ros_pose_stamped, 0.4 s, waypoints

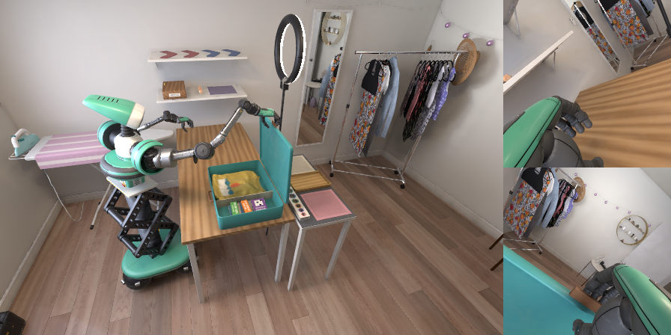R 603 -615 1305, 31 -20 -93, 76 -53 37, 32, tips 15 24 124, 21 72 125, 4 72 125, -13 72 121, -28 77 110. L 570 147 1046, 31 -2 -95, -95 3 -31, 44, tips 15 -17 124, 21 -76 125, 4 -77 125, -13 -77 121, -27 -79 109. Base. Camera -473 -1311 1895, 64 50 -58, 62 -78 2
right_pose: {position: {x: 0.6030, y: -0.6153, z: 1.3050}, orientation: {x: 0.871, y: 0.455, z: 0.091, w: 0.163}}
right_gripper: {position: 0.0323}
right_thumb: {thumb_x: 0.0151, thumb_y: 0.0245, thumb_z: 0.1242}
right_index: {index_x: 0.0212, index_y: 0.0718, index_z: 0.1253}
right_middle: {middle_x: 0.0042, middle_y: 0.0717, middle_z: 0.1254}
right_ring: {ring_x: -0.0128, ring_y: 0.0721, ring_z: 0.1214}
right_little: {little_x: -0.0278, little_y: 0.0771, little_z: 0.1095}
left_pose: {position: {x: 0.5704, y: 0.1471, z: 1.0462}, orientation: {x: -0.687, y: 0.709, z: -0.114, w: 0.107}}
left_gripper: {position: 0.0442}
left_thumb: {thumb_x: 0.0150, thumb_y: -0.0173, thumb_z: 0.1241}
left_index: {index_x: 0.0210, index_y: -0.0762, index_z: 0.1251}
left_middle: {middle_x: 0.0037, middle_y: -0.0767, middle_z: 0.1251}
left_ring: {ring_x: -0.0126, ring_y: -0.0767, ring_z: 0.1214}
left_little: {little_x: -0.0275, little_y: -0.0787, little_z: 0.1093}
base: {forward: 0.0000, left: 0.0000, turn_left: 0.000}

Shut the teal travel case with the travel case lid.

right_pose: {position: {x: 0.5870, y: -0.6051, z: 1.3071}, orientation: {x: 0.877, y: 0.457, z: 0.076, w: 0.129}}
right_gripper: {position: 0.0340}
right_thumb: {thumb_x: 0.0150, thumb_y: 0.0220, thumb_z: 0.1246}
right_index: {index_x: 0.0212, index_y: 0.0720, index_z: 0.1259}
right_middle: {middle_x: 0.0042, middle_y: 0.0719, middle_z: 0.1255}
right_ring: {ring_x: -0.0127, ring_y: 0.0720, ring_z: 0.1213}
right_little: {little_x: -0.0277, little_y: 0.0745, little_z: 0.1096}
left_pose: {position: {x: 0.5701, y: 0.1471, z: 1.0460}, orientation: {x: -0.687, y: 0.709, z: -0.114, w: 0.107}}
left_gripper: {position: 0.0444}
left_thumb: {thumb_x: 0.0154, thumb_y: -0.0178, thumb_z: 0.1242}
left_index: {index_x: 0.0210, index_y: -0.0761, index_z: 0.1251}
left_ring: {ring_x: -0.0126, ring_y: -0.0772, ring_z: 0.1214}
left_little: {little_x: -0.0274, little_y: -0.0789, little_z: 0.1093}
base: {forward: 0.0000, left: 0.0001, turn_left: 0.000}
